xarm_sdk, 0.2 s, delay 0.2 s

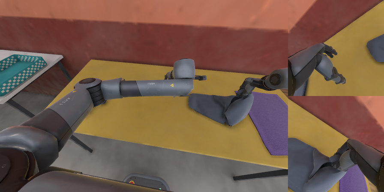R 601 -458 356, 0 -2 -100, 96 -27 1, 1, tips 15 34 124, 24 50 125, 6 53 125, -13 49 122. L 584 -86 364, 0 0 -100, -99 -15 0, 83, tips 17 3 124, 28 -96 125, 6 -97 125, -17 -97 121. Base. Head 9 49. Camera 128 12 790, 65 10 -75, 15 -99 0
right.set_servo_cartesian([600.8, -458.4, 355.9, 179.6, 0.9, 74.6])
right.set_gripper_position(9)
right.move_thumb(15.0, 34.1, 123.9)
right.move_index(23.8, 50.4, 124.8)
right.move_middle(5.6, 52.8, 125.3)
right.move_ring(-12.7, 48.7, 121.8)
left.set_servo_cartesian([583.8, -85.5, 364.0, -180.0, -0.2, -81.2])
left.set_gripper_position(739)
left.move_thumb(16.8, 3.2, 123.7)
left.move_index(28.1, -96.4, 124.7)
left.move_middle(5.6, -97.2, 124.7)
left.move_ring(-17.1, -96.9, 120.9)
base.move(0.0, 0.0, 0.0)
head.move(8.6, 48.7)

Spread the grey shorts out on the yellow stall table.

right.set_servo_cartesian([600.6, -458.0, 356.3, 179.7, 0.9, 74.6])
right.set_gripper_position(192)
right.move_thumb(17.0, 20.1, 123.9)
right.move_index(25.8, 70.6, 125.8)
right.move_middle(5.6, 73.9, 125.3)
right.move_ring(-14.7, 75.2, 122.9)
left.set_servo_cartesian([583.7, -85.5, 364.2, -180.0, -0.2, -81.2])
left.move_thumb(16.8, 3.8, 123.6)
left.move_index(28.2, -96.1, 124.8)
left.move_middle(5.6, -96.6, 124.5)
left.move_ring(-17.1, -96.6, 120.9)
base.move(0.2, 0.0, 0.0)
head.move(8.7, 48.6)
